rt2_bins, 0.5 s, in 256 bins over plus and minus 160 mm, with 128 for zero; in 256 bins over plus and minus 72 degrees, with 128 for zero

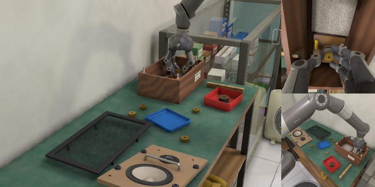R 599 -403 77, 6 -1 -100, 98 -18 6, 25, tips 0 -23 175, 30 17 176, 0 25 179, -30 16 176. Base. Camera 378 1218 683, 22 -88 -41, -97 -24 -1

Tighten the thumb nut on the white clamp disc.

0 129 128 128 128 129 25 238 128 128 128 128 128 128 128 128 128 128 128 128 128 128 128
